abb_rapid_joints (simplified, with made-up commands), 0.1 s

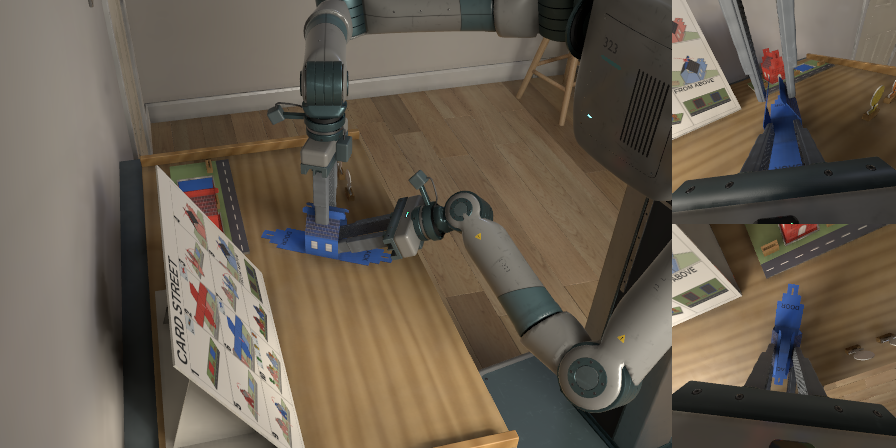R joints 76 47 -81 114 81 -93 -74, 547 -238 100, 0 0 -100, -64 -77 0, 35. L joints 32 6 -76 110 -13 -64 -131, 526 -224 34, 69 -58 -43, -64 -77 0, 36. Torso joints 742. Base. Camera 957 751 908, -31 -72 -62, -92 40 0
T_ROB_R: MoveAbsJ [76.2,47.1,-80.6,114.4,80.9,-93.0,-73.6], v10, fine, tool0;
T_ROB_R: g_MoveTo 34.6;
T_ROB_L: MoveAbsJ [31.8,5.7,-75.6,110.4,-12.5,-63.6,-130.8], v10, fine, tool0;
T_ROB_L: g_MoveTo 36.4;
Set_torso [742.2];
Set_base [0.0,0.0,0.0];

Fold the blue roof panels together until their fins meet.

T_ROB_R: MoveAbsJ [76.2,47.1,-80.6,114.3,81.0,-92.9,-73.7], v10, fine, tool0;
T_ROB_R: g_MoveTo 24.6;
T_ROB_L: g_MoveTo 36.8;
Set_base [0.0,-0.1,0.0];
